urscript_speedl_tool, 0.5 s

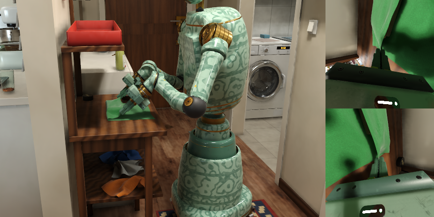R -224 506 1721, -72 67 -15, -66 -74 -11, 2. L -182 506 1485, -73 67 -13, 65 75 13, 2. Base. Camera 1324, 0 31 95, 100 0 0

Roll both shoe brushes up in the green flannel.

speedl(in_tool([0.000, -0.008, 0.006, -0.02, 0.00, 0.00]), a=5) # right
rq_move(255) # right
speedl(in_tool([0.000, 0.006, 0.006, 0.00, 0.00, 0.00]), a=5) # left
rq_move(244) # left
set_base([0.000, 0.000, 0.000])
